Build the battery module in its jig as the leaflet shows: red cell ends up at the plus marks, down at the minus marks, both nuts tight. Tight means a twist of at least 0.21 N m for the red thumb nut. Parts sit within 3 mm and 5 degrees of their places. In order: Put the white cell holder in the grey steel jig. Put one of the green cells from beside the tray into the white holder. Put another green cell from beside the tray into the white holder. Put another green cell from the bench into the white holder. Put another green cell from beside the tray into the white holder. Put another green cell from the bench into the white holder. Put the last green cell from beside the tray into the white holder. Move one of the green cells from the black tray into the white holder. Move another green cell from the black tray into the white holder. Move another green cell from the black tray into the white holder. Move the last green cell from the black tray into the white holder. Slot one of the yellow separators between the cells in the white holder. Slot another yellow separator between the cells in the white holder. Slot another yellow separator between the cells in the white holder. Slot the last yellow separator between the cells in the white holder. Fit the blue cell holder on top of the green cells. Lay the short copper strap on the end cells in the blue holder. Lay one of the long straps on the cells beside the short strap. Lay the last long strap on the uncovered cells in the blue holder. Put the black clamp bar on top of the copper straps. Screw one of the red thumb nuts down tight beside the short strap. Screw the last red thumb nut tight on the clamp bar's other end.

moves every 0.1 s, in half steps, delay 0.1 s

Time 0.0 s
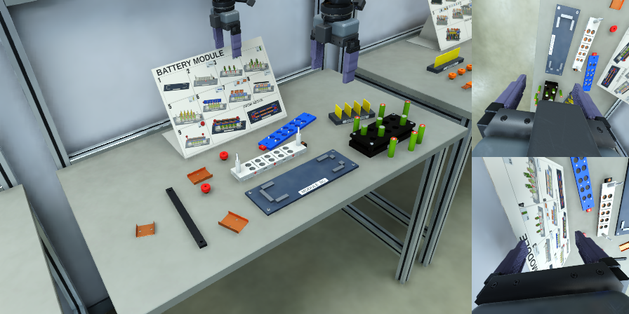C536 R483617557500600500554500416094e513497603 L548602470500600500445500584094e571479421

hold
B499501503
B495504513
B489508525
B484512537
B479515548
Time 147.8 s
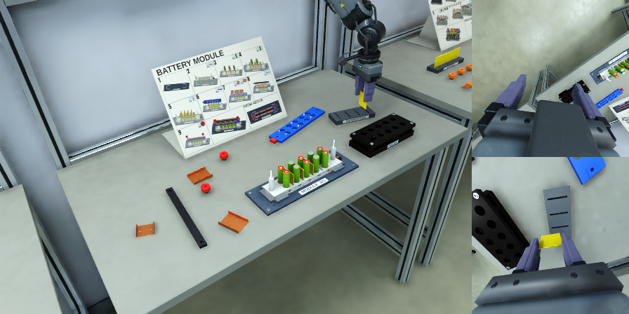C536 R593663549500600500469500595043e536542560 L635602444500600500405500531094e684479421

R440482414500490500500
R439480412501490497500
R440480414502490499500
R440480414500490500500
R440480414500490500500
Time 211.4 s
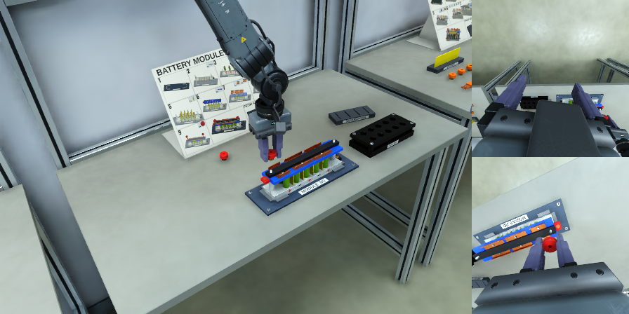C536 R510653458499600501407500462026e472517441 L624607427500600500406500465094e676485439

R500510500
R500506500
hold
hold
R500500500
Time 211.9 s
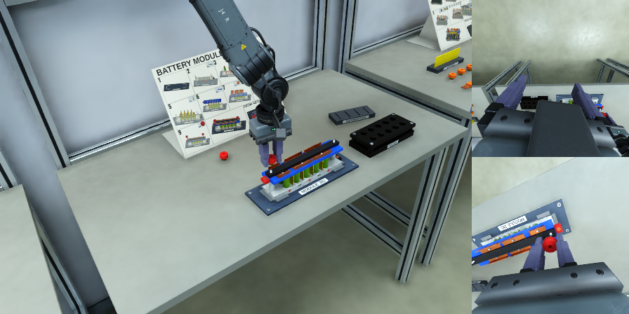C536 R510656458500600501407500462026e472520442 L624607427500600500407500465094e676485439

hold
R500502500
R500514500
R499528498502500499500
R499528498
R500522500
R500512500
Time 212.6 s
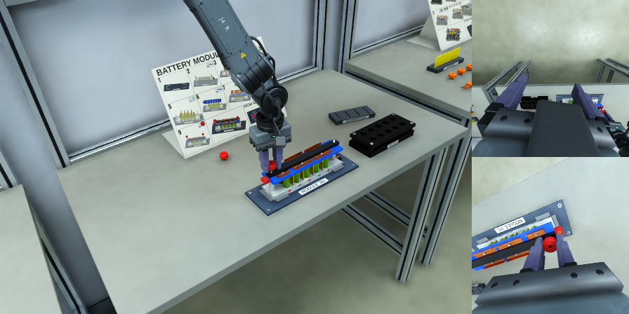C536 R510661457500600501407500462026e472525444 L624607427500600500407500465094e676485439

hold
hold
hold
R500504500500546500500
R500504500500590500500
R500504500500604500500
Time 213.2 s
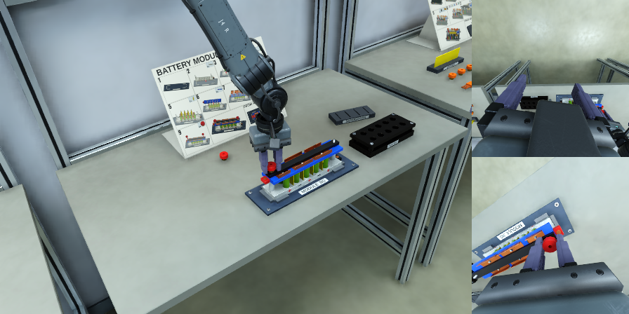C536 R510662457500600501401500485026e472526445 L624607427500600500406500465094e676485439

R500504500501606502500
R500504500501606502500
R498504501501608502500
R498504501501608502500
R498504501502606504500
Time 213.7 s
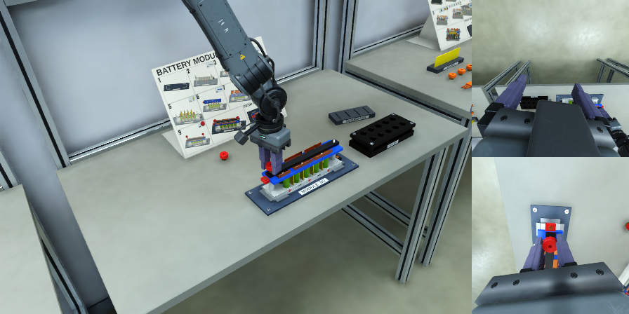C536 R511662457501600501435500576026e472525445 L624607427500600500406500465094e676485439

R498504501502606504500
R498504501503608501500
R499504503503608501500
R497504504503606501500
R497504504503606501500
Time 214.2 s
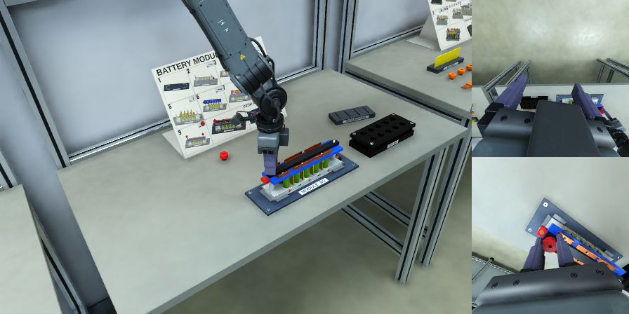C536 R511662457501600500531500595026e472526445 L624607427500600500407500465094e676485439

R497504504503606501500
R497504504503606501500
R497504504503608501500
R500504504503608501500
R500502504503606501500
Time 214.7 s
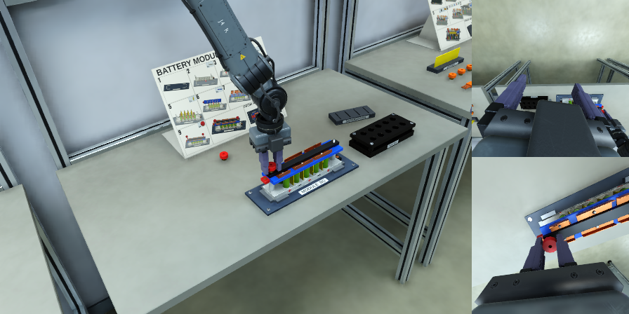C536 R510662457500600500597500524026e471526445 L624607427500600500407500465094e676485439

R500502504503606501500
R500502504503606501500
R500502504503608501500
R500502504502600499500
R500502504502562499500
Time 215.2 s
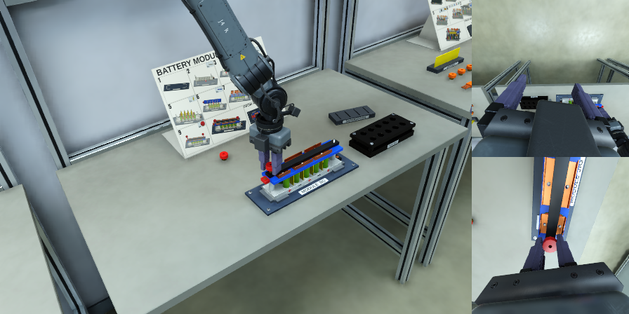C536 R510662457500600500572500430026e471526445 L624607427500600500406500465094e676485439

hold
hold
hold
R502502504502496499510
R502502504502492499508
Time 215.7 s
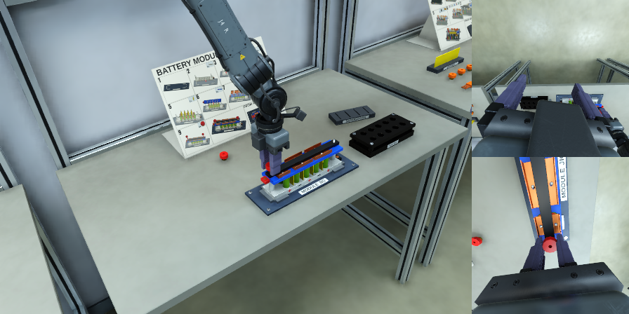C536 R510662457500600500559500419026e471526445 L624607427500600500407500465094e676485439

R502502504502486499500
R502502504502474499500
R500502500502444499500
R499500498500414500500
R500500500500402500500
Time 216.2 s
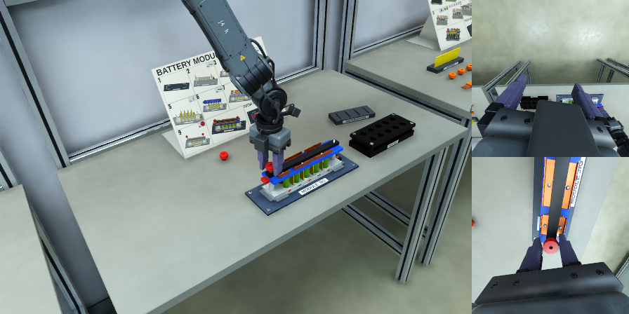C536 R510662457500600501583500444034e471526445 L624607427500600500406500465094e676485439

R501500502502400499500
R500500500501400497500
R500500500499400498500
R498500501499400498500
R501500502500400500500
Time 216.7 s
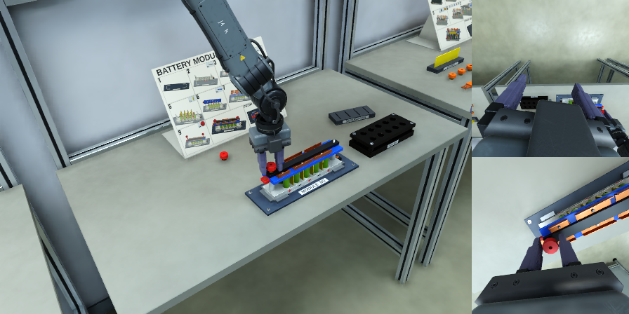C536 R510662458501600501593499536034e472526445 L624607427500600500406500465094e676485439

R500500500500400500500
R502500499499400498500
R499500498499400498500
R500500500499400498500
R500500500499398498500
